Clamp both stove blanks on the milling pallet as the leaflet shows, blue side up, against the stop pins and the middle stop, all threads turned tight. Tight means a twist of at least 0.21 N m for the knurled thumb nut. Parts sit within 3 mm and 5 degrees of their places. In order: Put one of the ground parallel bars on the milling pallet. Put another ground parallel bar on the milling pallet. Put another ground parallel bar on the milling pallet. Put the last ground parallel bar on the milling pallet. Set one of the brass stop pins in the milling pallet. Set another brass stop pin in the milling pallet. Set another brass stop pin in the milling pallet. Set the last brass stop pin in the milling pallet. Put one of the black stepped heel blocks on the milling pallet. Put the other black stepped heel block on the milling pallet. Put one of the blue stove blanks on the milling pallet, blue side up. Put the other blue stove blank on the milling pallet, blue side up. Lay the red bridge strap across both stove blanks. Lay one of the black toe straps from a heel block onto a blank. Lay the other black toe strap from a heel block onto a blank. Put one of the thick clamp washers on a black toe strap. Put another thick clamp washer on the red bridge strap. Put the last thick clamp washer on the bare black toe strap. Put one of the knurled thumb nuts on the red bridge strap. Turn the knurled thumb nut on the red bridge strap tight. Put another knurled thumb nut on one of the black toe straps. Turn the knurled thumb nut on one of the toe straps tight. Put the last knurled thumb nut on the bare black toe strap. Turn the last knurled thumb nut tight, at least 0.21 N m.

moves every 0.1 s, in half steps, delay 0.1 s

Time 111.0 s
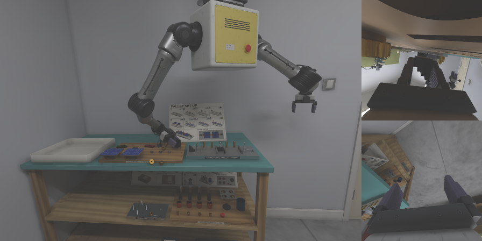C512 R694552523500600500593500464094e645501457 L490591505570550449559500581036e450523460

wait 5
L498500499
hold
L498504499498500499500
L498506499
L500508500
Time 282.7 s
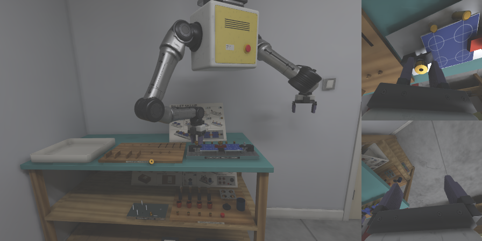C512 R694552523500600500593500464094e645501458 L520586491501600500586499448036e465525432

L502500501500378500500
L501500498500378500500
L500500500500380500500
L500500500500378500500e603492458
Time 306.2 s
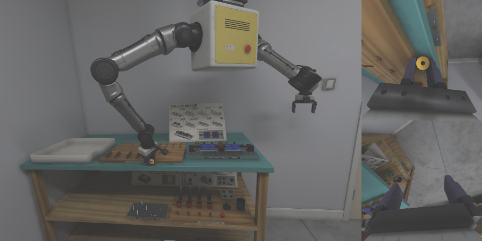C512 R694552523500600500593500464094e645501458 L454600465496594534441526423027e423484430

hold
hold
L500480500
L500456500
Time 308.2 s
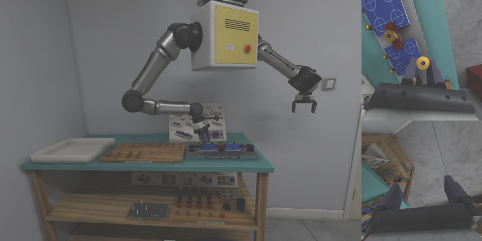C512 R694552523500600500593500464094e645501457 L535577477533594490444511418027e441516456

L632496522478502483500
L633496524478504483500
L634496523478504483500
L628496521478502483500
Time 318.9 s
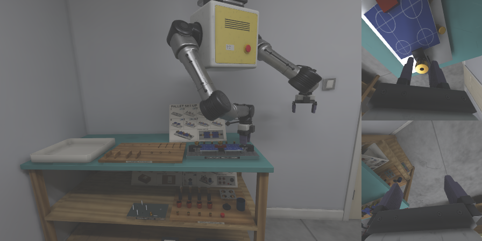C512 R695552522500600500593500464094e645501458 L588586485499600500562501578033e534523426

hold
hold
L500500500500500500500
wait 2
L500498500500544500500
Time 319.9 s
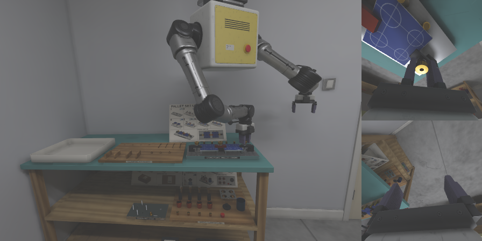C512 R694552523500600500593500464094e645501458 L588586485500600500593500537026e529527430

L500498500500612500500
L500498500500612500500
L500498500500612500500e457524568
L500498500500614500500
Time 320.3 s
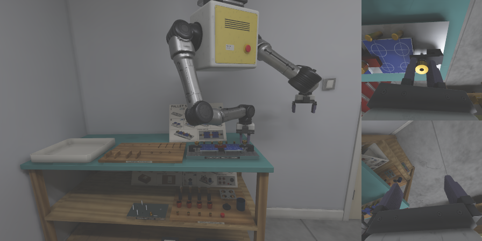C512 R694552523500600500593500464094e645501458 L588586485500600500591500459026e519533441

L501498498500612500500
L503498499500612500500
L503498499500612500500e471510582
L503498499500614500500
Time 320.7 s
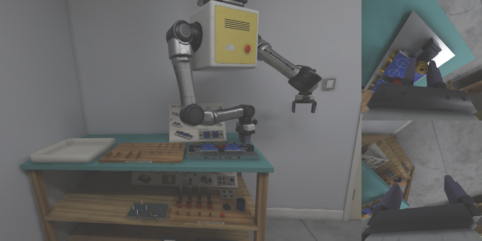C512 R694552523500600500593500464094e645501458 L588586485500600500534500406026e511537456

L501498498500614500500
L501498498500612500500
L501500498500604500510
L501500498500568500500
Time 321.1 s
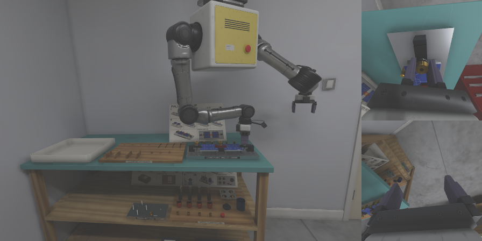C512 R694552523500600500593500464094e645501458 L588586485500600500457500410026e507537473

hold
L501500498500504500500
L501500503500492500500
L501498503500450500500
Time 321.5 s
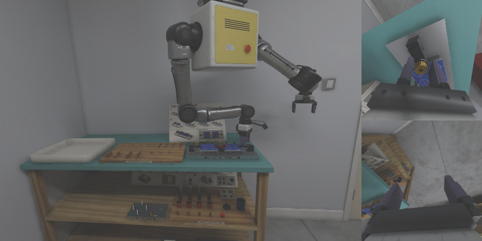C512 R694552523500600500593500464094e645501458 L588586485500600500439500421036e506537480

L500498500500406500500
L499500497500382500500e512506414
L498502499500376500500
L499502502502376501500
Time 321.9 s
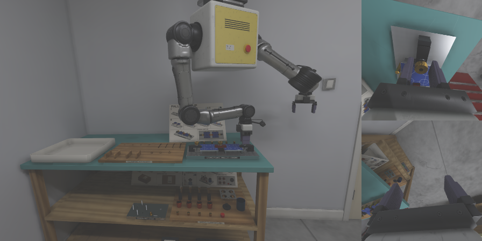C512 R694552523500600500593500464094e645501458 L588585485500600500499500400036e508538468

L501500498502376501500
L500500500502378501500e532486420
L500500500500378500500
L500500500500378500500
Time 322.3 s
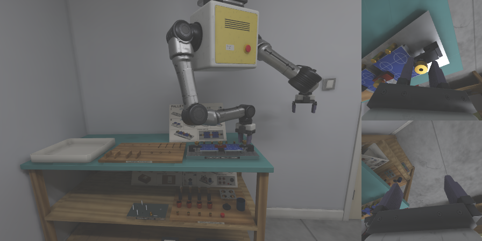C512 R694552523500600500593500464094e645501458 L588586485500600500576500435036e514536450

L501498498502376501500
L500498500502376501500e549470434
L500500500502376501500
L499500502502378501500
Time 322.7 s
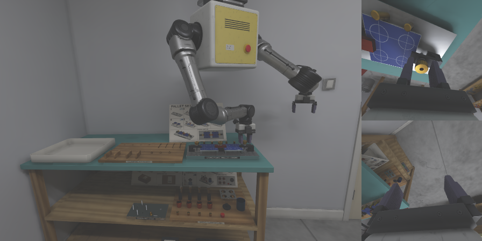C512 R694552523500600500593500464094e645501458 L588586485500600500598500518036e523530435

L503498499500384500463e554460452
L502498501501410498500
L499500502503444499500
L498500499502472501500
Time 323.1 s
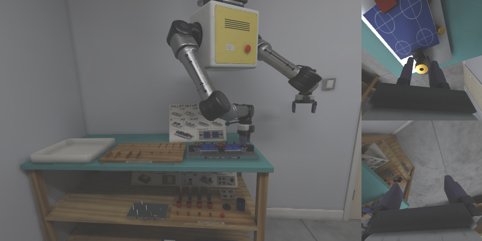C512 R694552523500600500593500464094e645501457 L588586485500600500562500578036e534523426

hold
hold
hold
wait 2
L501500498498544499500
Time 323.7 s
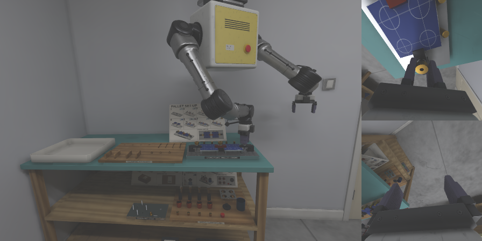C512 R694552523500600500593500464094e645501458 L588586485500600500556500583026e535522424

L501500498498590499500e455534535
L501500498498614499500
L501500498500614500500
L501500498500612500500e450536556
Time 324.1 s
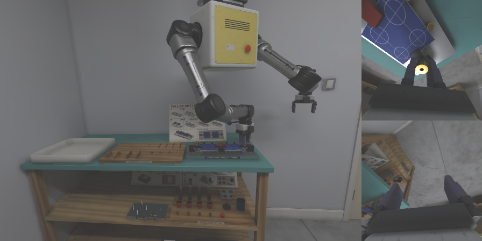C512 R694552523500600500593500464094e645501458 L588586485500600500589500546026e528527430

L501500498500612500500
L501500498500612500500
L501500498500612500500
L501500498500612500500e458520573
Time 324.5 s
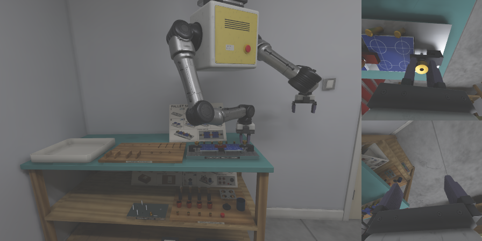C512 R694552523500600500593500464094e645501458 L588586485500600500595500468026e519533441

L501500498500612500500
L501500498500614500500
L501500498500612500500
L501500498500612500500
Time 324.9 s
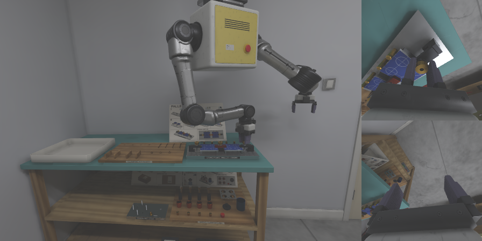C512 R694552523500600500593500464094e645501458 L588586485500600500543500410026e511537457

L501500498498612499500e478502586
L501500498498612499500
L501500498500606500510
L501500498500568500500
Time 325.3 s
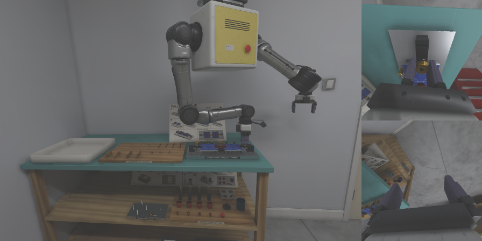C512 R694552523500600500593500464094e645501458 L588586485500600500466500406026e507537474

L501500498498526499500
L501500498498504499500
hold
hold
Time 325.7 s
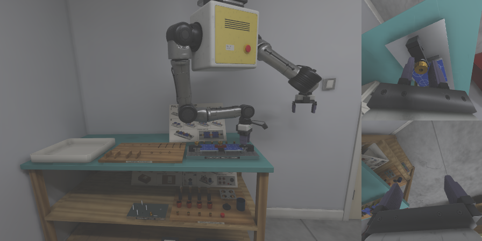C512 R694552522500600500593500464094e645501457 L588586484500600499439499421037e506537480

L501500503500490500500
L500500500500450500500
L500500500500406500500
L499500497500382500500
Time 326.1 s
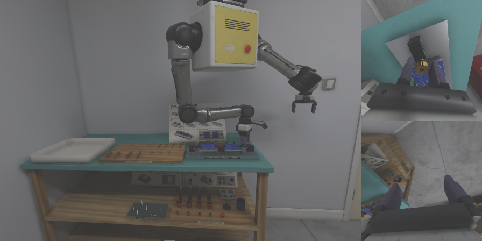C512 R694552523500600500593500464094e645501457 L588586485500600499450499414036e507537477

L500500500502378501500
L500500500502378501500e525496416
L500500500502376501500
L500500500502376501500
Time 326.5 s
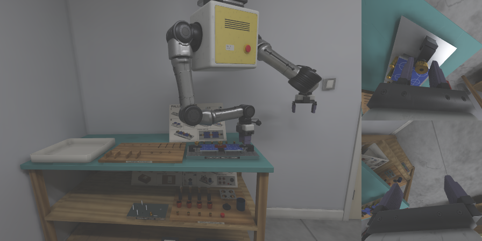C512 R694552523500600500593500464094e645501458 L588586485500600499531499405036e510537459

L499500497499378502500
L500500500500376500500e542476427
L499500502502376501500
L500500500502376501500
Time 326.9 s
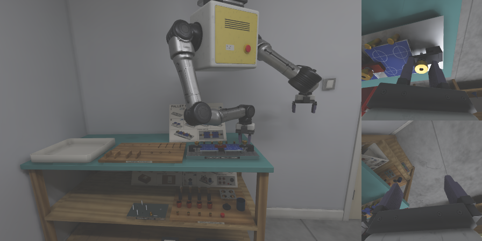C512 R694552523500600500593500464094e645501458 L588586485500600499593499464036e518534442

L501500498500378500500e553466439
L500500500500378500500
L501500503502384501463
L501498498502410501500e545468465
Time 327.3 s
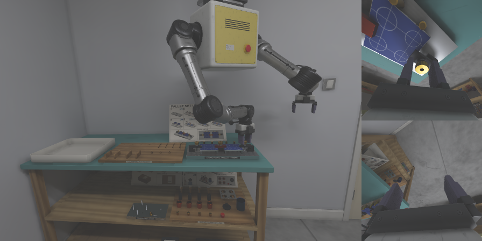C512 R694552523500600500593500464094e645501458 L588586485500600499588500548036e529527430

L501498498500442500500
L499500502500474500500
hold
hold
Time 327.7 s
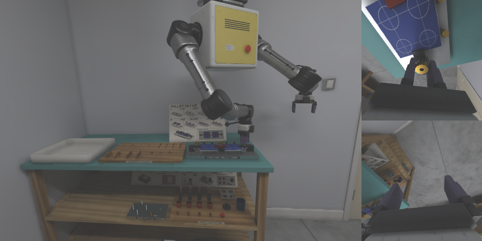C512 R694552523500600500593500464094e645501457 L588586485500600500557500582027e536522424

L500500500500500500500
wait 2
L500500500500544500500
L500500500500588500500e456534533
L500500500500612500500
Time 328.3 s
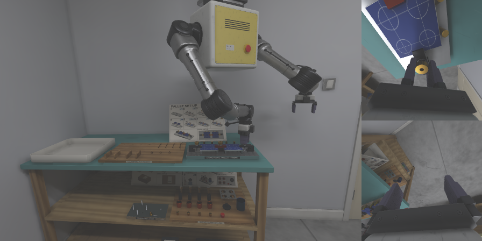C512 R694552523500600500593500464094e645501458 L588586485500600500564500577026e534523425

L500500500502614501500
L500500500500614500500e448534556
L500500500500612500500
L500500500500612500500
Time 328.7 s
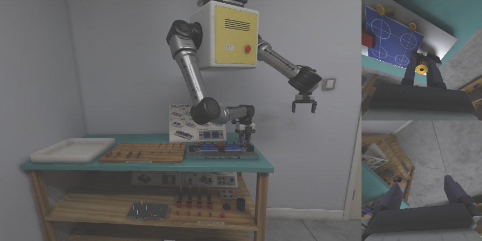C512 R694552523500600500593500464094e645501458 L588586485500600500600500508026e524530435

L500500500500612500500e457526568
L500500500500612500500
L500500500500612500500
L501500498500614500500
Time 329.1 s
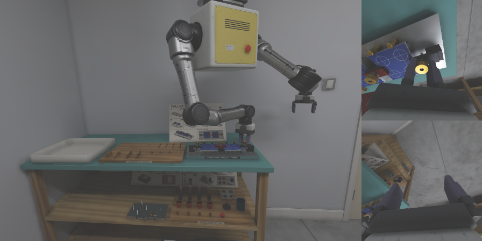C512 R694552523500600500593500464094e645501458 L588586485500600500575500434026e515536449

L501500498500614500500e471510582
L501500498500612500500
L501500498500612500500
L501500498500612500500
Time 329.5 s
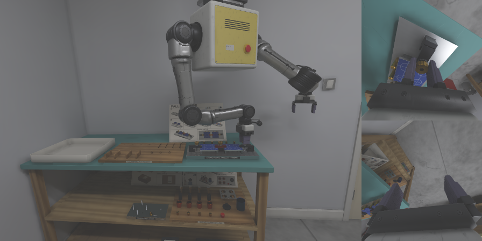C512 R694552523500600500593500464094e645501458 L588586485500600500505500400026e509538465

L501500498500606500510
L501500498500568500500
L501500498500528500500
hold
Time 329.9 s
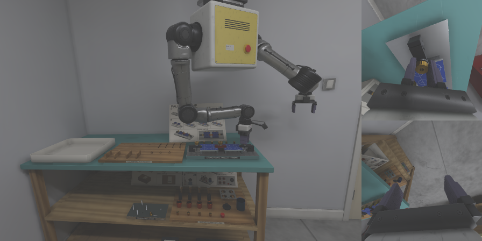C512 R694552523500600500593500464094e645501457 L588586485500600500440500420030e506537479

L501500503500492500500
L501500503500450500500
L500500500500406500500
L499500497500384500500e513504417
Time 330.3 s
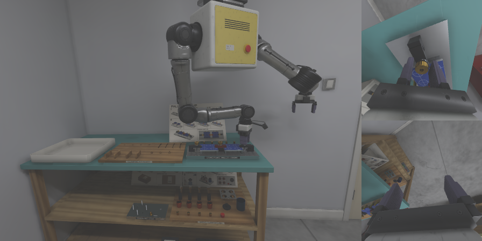C512 R694552523500600500593500464094e645501457 L588586485500600500449500414036e507537477

L500500500500380500500
L499500502500378500500
L499500497502378501500
L501500498502378501500e533488419
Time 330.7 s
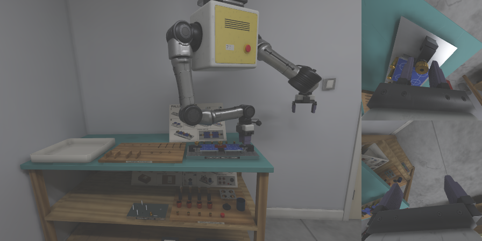C512 R694552523500600500593500464094e645501458 L588586485500600499530499405036e510537459

L500500500502380501500
L499500502500380500500
L500500500500380500500
L502500501502378501500e548470436
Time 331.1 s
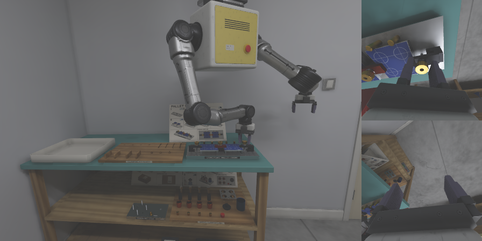C512 R694552523500600500593500464094e645501457 L588586485500600499592500461036e518534443

L500500500502378501500
L500500500502380501500
L501498498502386501463e554460452
L502498501502412501500
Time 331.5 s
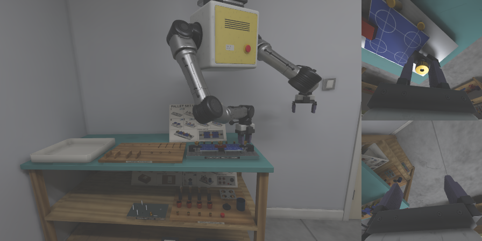C512 R694552523500600500593500464094e645501457 L588586485500600500590500544036e529527430

L500500500500442500500
L500500500500472500500
hold
hold
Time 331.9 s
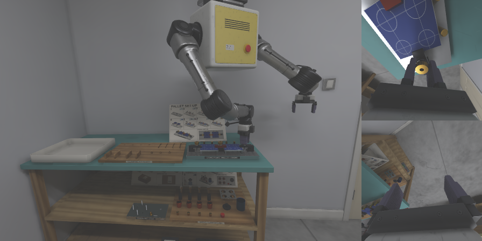C512 R694552523500600500593500464094e645501458 L588586485500600500560500580027e535522425

hold
hold
L500500500501550498500
L500498500501598498500e447538536
L500498500503624499500
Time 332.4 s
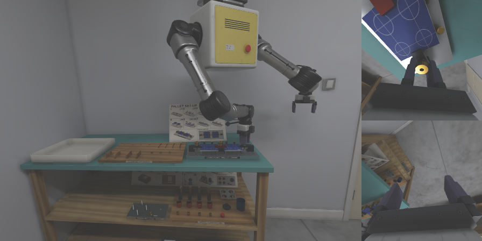C512 R694552523500600500593500464094e645501458 L588586485500600500576500565026e534523426

L500498500503626499500
L500498500500626500500e443536563
L500498500500626500500
L500498500500626500500
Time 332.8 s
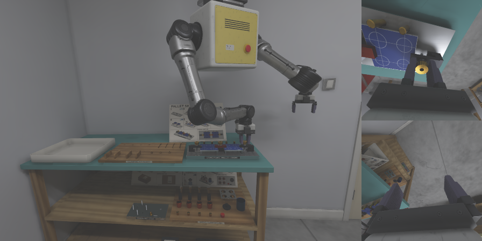C512 R694552523500600500593500464094e645501458 L588586485500600500598500482026e522531437

L500498500500624500500e456524579
L500498500500624500500
L500498500502624501500
L500500500502626501500
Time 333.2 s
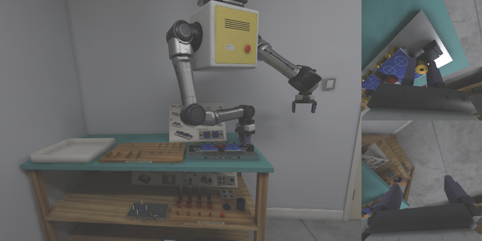C512 R694552523500600500593500464094e645501458 L588586485500600500549500413026e512537453

L501500498502626501500e474504596
L501500498500624500500
L501500498500616500510
L501500498500576500500
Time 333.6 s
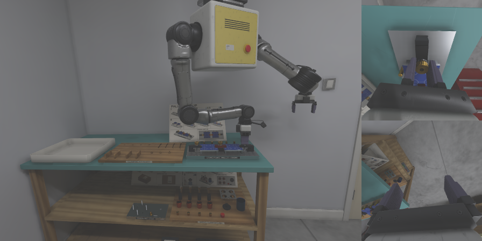C512 R694552523500600500593500464094e645501458 L588586485500600500464500407026e507537471

hold
L501500498500504500500
hold
hold
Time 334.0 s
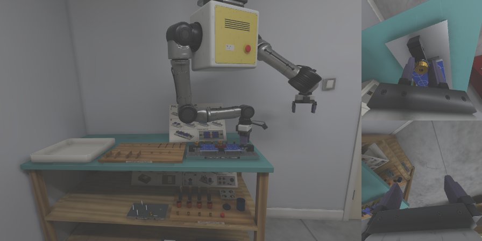C512 R694552523500600500593500464094e645501458 L588586485500600500443500418036e506537479

L499498502502492501500
L500498500500454500500
L500500500500412500500
L501502498500390500500
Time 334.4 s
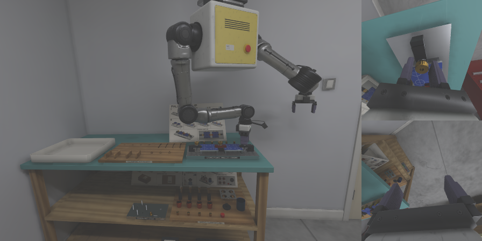C512 R694552523500600500593500464094e645501457 L588586485500600500461500408036e506537476

L500500500500384500500
L500500500500384500500e522496421
L500500500500386500500
L499500502502386501500
